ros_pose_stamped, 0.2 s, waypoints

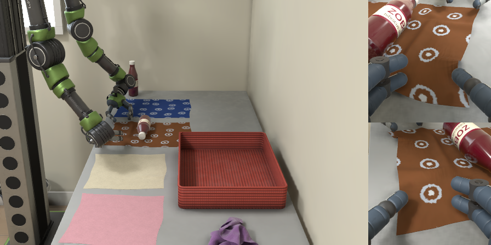R 308 -105 831, 31 86 -40, 95 -26 17, 47, tips 0 -33 145, 12 32 147, -12 32 147. L 320 117 830, 31 -86 -40, -95 -26 -17, 49, tips 0 34 146, 12 -32 147, -12 -32 147. Base. Camera 604 -1844 1587, 0 93 -37, 100 0 0
right_pose: {position: {x: 0.3082, y: -0.1054, z: 0.8313}, orientation: {x: -0.635, y: -0.545, z: -0.474, w: 0.272}}
right_gripper: {position: 0.0474}
right_thumb: {thumb_x: 0.0000, thumb_y: -0.0329, thumb_z: 0.1452}
right_index: {index_x: 0.0115, index_y: 0.0316, index_z: 0.1468}
right_middle: {middle_x: -0.0115, middle_y: 0.0317, middle_z: 0.1467}
left_pose: {position: {x: 0.3202, y: 0.1173, z: 0.8304}, orientation: {x: 0.635, y: -0.544, z: 0.475, w: 0.272}}
left_gripper: {position: 0.0487}
left_thumb: {thumb_x: 0.0000, thumb_y: 0.0336, thumb_z: 0.1455}
left_index: {index_x: 0.0115, index_y: -0.0320, index_z: 0.1467}
left_middle: {middle_x: -0.0115, middle_y: -0.0323, middle_z: 0.1468}
base: {forward: 0.0000, left: 0.0000, turn_left: 0.000}

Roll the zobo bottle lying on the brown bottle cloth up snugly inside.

right_pose: {position: {x: 0.3080, y: -0.1053, z: 0.8278}, orientation: {x: -0.636, y: -0.545, z: -0.474, w: 0.272}}
right_gripper: {position: 0.0478}
right_thumb: {thumb_x: 0.0000, thumb_y: -0.0324, thumb_z: 0.1452}
right_index: {index_x: 0.0115, index_y: 0.0318, index_z: 0.1468}
left_pose: {position: {x: 0.3211, y: 0.1173, z: 0.8270}, orientation: {x: 0.636, y: -0.544, z: 0.475, w: 0.273}}
left_gripper: {position: 0.0483}
left_thumb: {thumb_x: 0.0000, thumb_y: 0.0336, thumb_z: 0.1452}
left_index: {index_x: 0.0115, index_y: -0.0323, index_z: 0.1467}
left_middle: {middle_x: -0.0115, middle_y: -0.0320, middle_z: 0.1465}
base: {forward: 0.0001, left: 0.0001, turn_left: 0.000}
